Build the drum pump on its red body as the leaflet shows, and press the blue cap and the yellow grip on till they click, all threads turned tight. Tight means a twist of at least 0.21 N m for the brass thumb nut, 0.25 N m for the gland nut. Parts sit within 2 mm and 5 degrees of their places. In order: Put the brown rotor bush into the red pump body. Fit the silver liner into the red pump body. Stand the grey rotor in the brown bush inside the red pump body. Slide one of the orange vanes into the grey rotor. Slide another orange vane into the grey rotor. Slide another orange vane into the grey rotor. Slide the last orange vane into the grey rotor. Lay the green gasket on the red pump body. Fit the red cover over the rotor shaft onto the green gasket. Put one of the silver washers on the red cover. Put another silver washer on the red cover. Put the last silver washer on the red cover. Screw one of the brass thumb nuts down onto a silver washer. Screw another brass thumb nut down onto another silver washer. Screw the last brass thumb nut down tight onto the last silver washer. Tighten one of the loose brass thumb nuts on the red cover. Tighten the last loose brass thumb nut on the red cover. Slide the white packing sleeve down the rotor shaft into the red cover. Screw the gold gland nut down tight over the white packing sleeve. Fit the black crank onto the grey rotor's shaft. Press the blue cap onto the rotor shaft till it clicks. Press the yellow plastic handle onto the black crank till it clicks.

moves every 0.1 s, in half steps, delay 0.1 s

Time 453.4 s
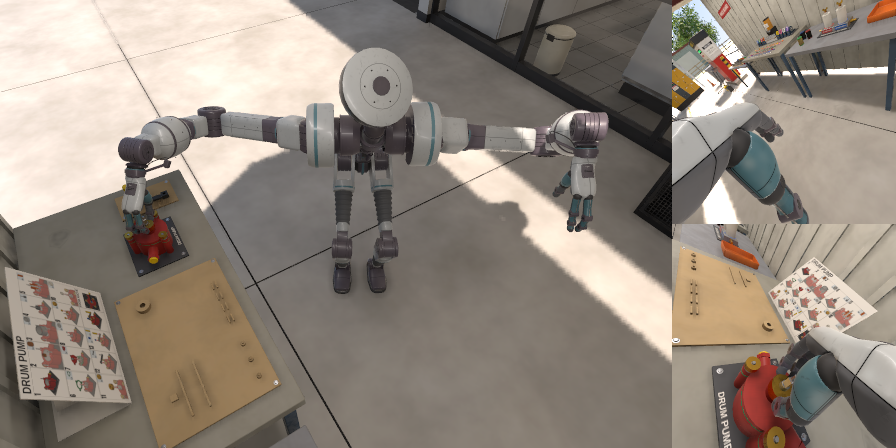C548 R332780503499600497475497403034t521531653i535586655m509585654e371766630 L674742478500600499499501600119t521514652i530370654m506370654e702762586

R500500498500524500500
R500500498500524502500
R500500498500524502500
R500500498500526500500t505533489i497483495m500484494
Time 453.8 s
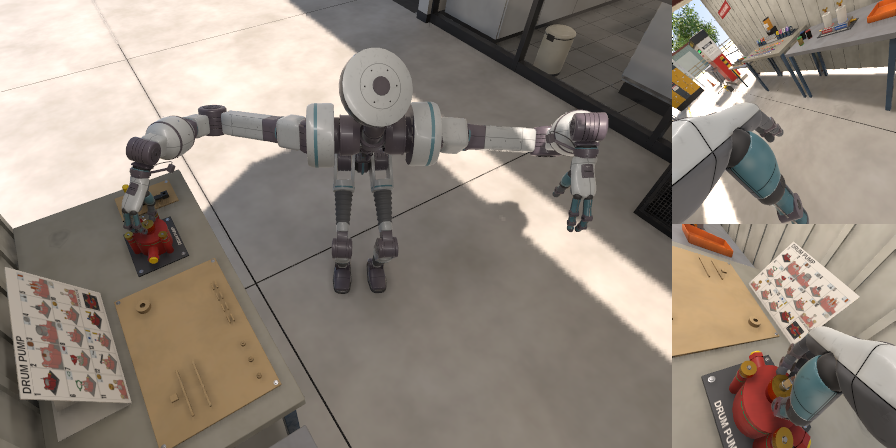C548 R332780503498600497457496410034t521531653i534586655m509585654e371765631 L674742478500600499499501600119t521514652i530370654m506370654e703762586

R500500498500526500500
R500500498500524500500
R500500498500524500500
R500500498500526500500
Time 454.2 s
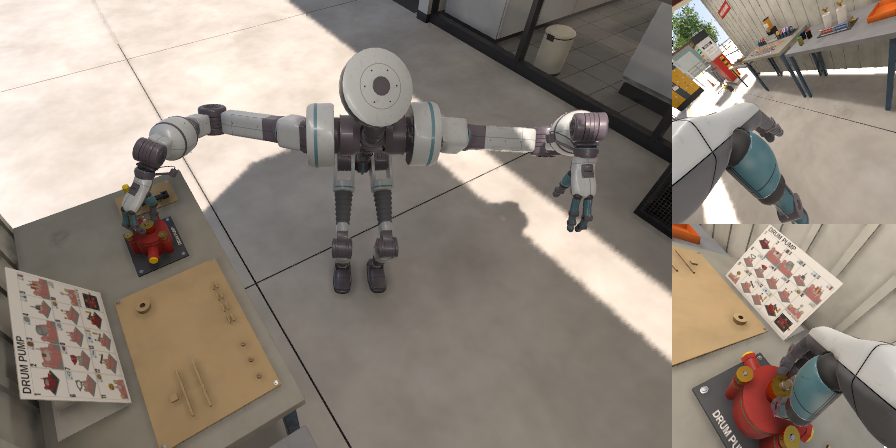C548 R332780503498600497441497420034t522531653i534586655m509584654e371765632 L674742478500600499499501600119t521514652i530370654m506370654e703762586

R500500498500526500500e496488497
R500500498500524500500
R501500496500524502500
R500500498502524502500
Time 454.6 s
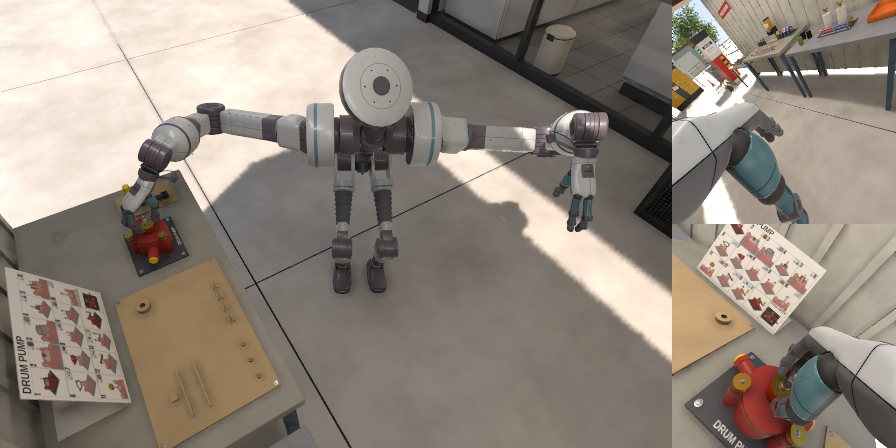C548 R332780503498600497426496433034t522530653i534586655m509584654e370763631 L674742478500600499499501600119t521514652i530370654m506370654e703762586

R500500498502524500500
R501500496500526500500
R500500498500526500500
R500500498500524500500
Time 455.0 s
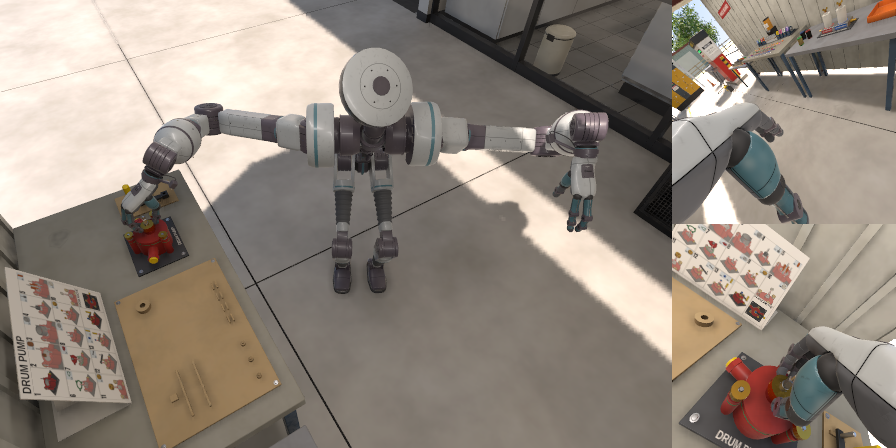C548 R332780503497600498415496448034t522530653i534586654m509584654e369761628 L674742478500600499499501600119t521514652i530370654m506370654e703762586

R501500496502524500500
R501500496502526500500e489484480
R499500496500526500500
R499500496500524500500
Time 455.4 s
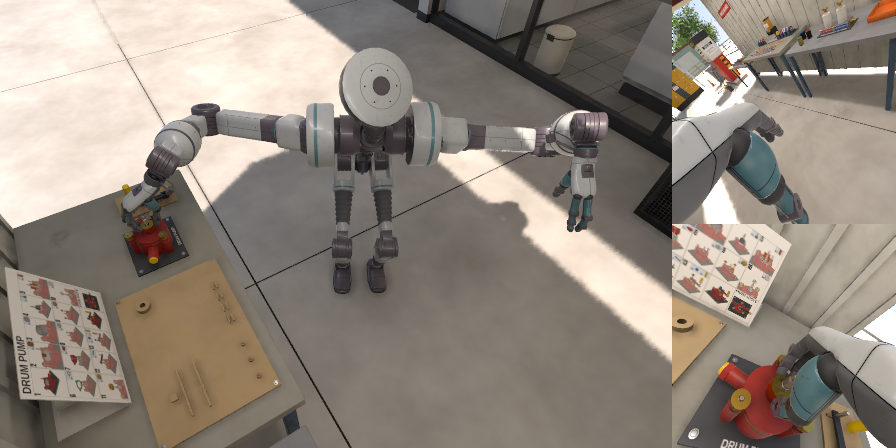C548 R332780503497600498406497465034t522530653i534585654m509584654e367759624 L674742478500600499499501600119t521514652i530370654m506370654e703762586

R498500498502524500500
R499500496502518500500
hold
R498498498
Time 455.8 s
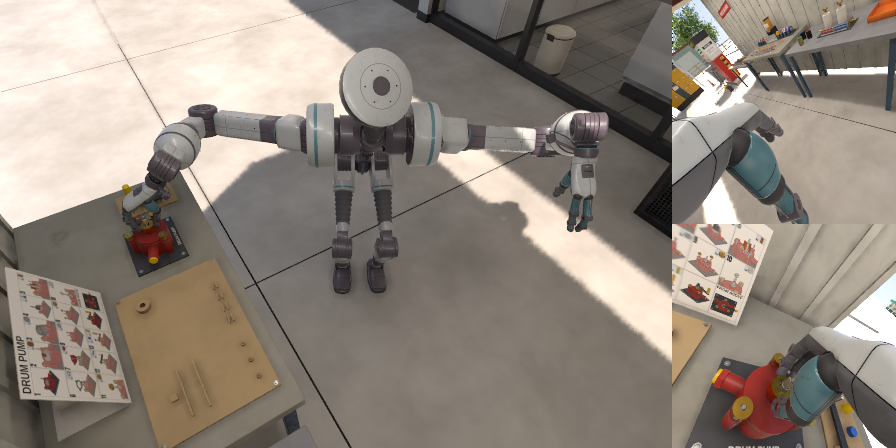C548 R332780503497600499402497480034t521530653i534585654m509584654e365758620 L674742478500600499499501600119t521514652i530370654m506370654e703762586

hold
R500500500500500500500
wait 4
R500500500
hold
hold
hold
R500500498t503521495i499490498m499491497
R498498498500498502500t500504500i500498500m500498500
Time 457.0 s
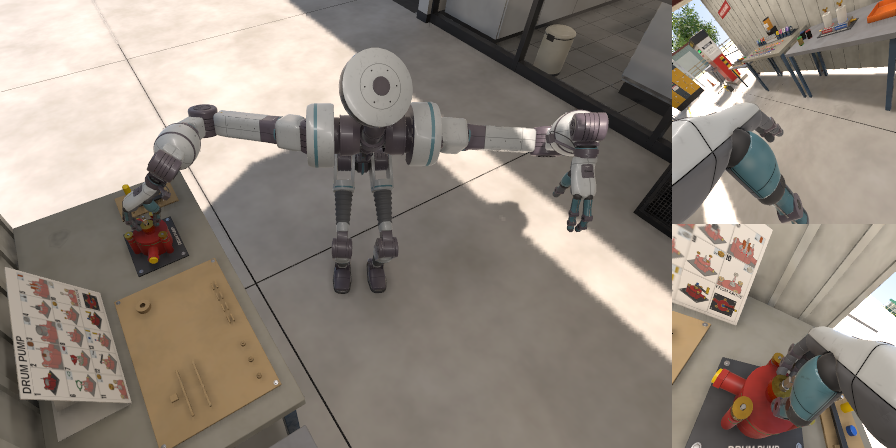C548 R332780503497600499402497480034t522530653i534585654m509584654e365758620 L674742478500600499499501600119t521514652i530370654m506370654e703763586

Rt500499500i500501500m500501500
R500500498500500500500
Rt500500499i500501500m500501500
R500500498500498500500i500501500m500501500
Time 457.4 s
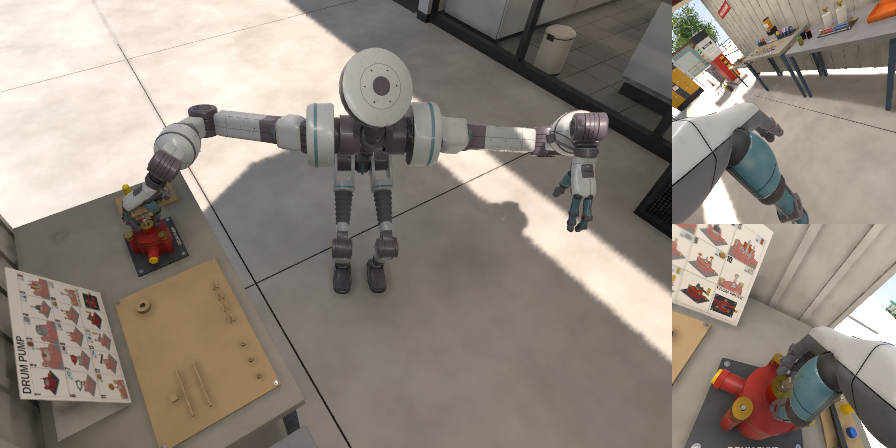C548 R332780503497600499402496479038t521527653i534587655m509586655e365758620 L674742478500600499499501600119t521514652i530370654m506370654e703763586

R500500500500488500500t500497500i500504500m500504500
R500500500500476500500t500493500i500508500m500509500
R498500502500468500500t500490500i500509500m500511500
R500500502500466500500t500494500i500506500m500507500
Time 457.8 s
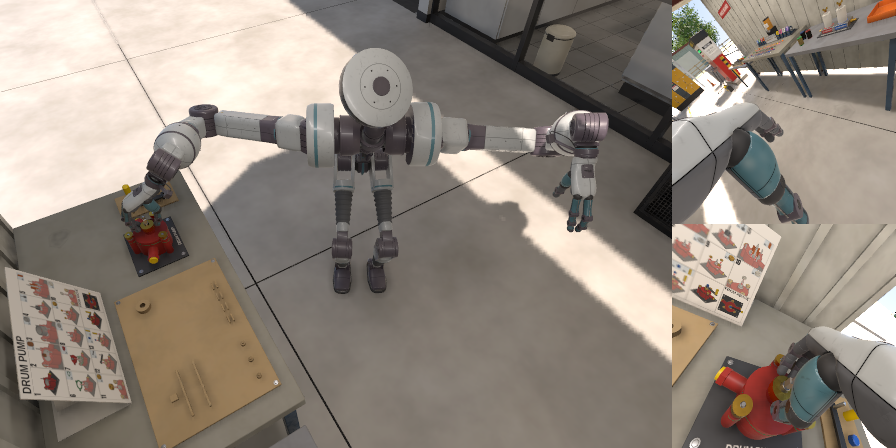C548 R332780503497600499405496470045t521525653i534591655m509590655e366759622 L674742478500600499499501600119t521514652i530370654m506370654e703763586

R500500502498464500500t500498500i500502500e514510529
R500500500498462500500
R500500500500464500500
R498502502500464500500
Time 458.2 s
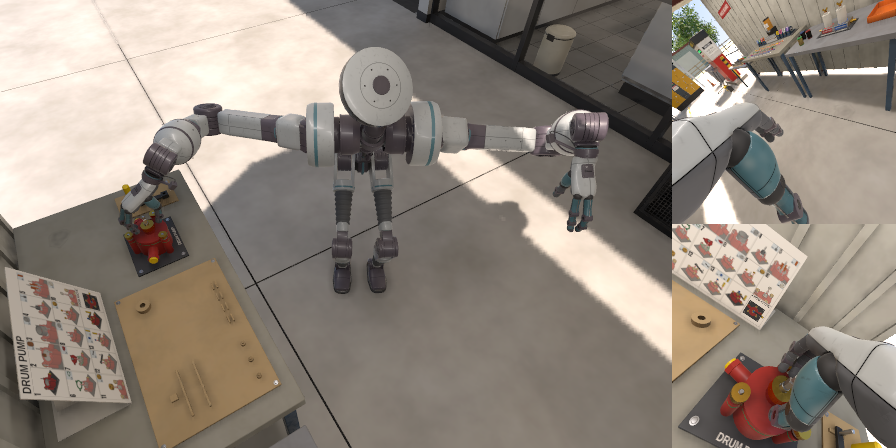C548 R332780503497600498417496445057t521519653i534596655m509597655e369761628 L674742478500600499499501600119t521514652i530370654m506370654e702762586

R498500500498464500500
R498500500498464500500e508504515
R500500502498464500500
R500500502500462500500
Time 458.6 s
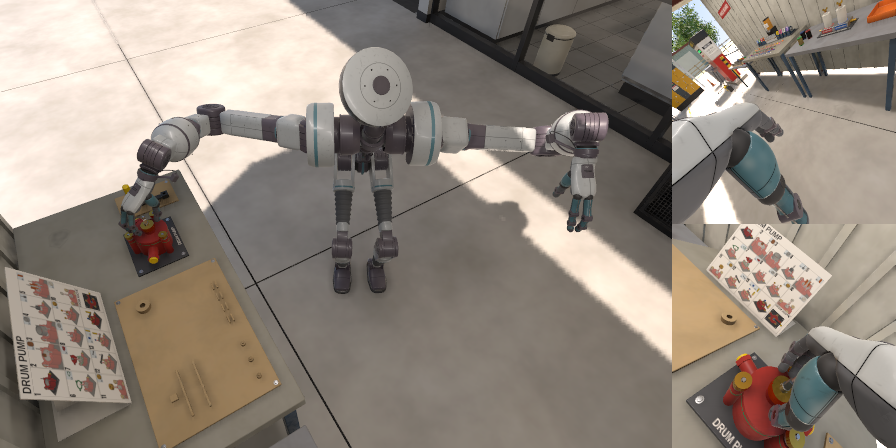C548 R332780503497600497435496424057t521519653i534596655m509597655e371763631 L674742478500600499499501600119t521514652i530370654m506370654e702762586

R500498500500462498500
R498500500500464498500
R498500500500464500500
R500500500500464500500
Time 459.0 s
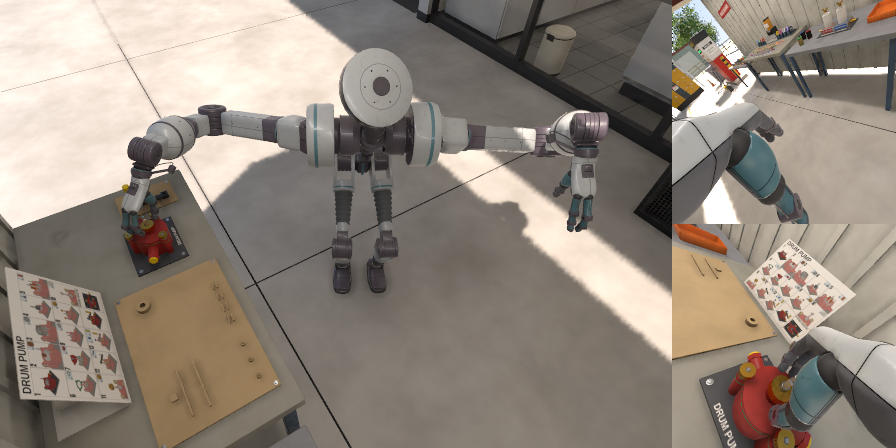C548 R332780503498600497459496409057t521519653i534596655m509597655e371765631 L674742478500600499499501600119t521514652i530370654m506370654e703763586

R500500500500464500500
R500500500500464500500
R498500500500464498500
R498500500500464498500e491498480
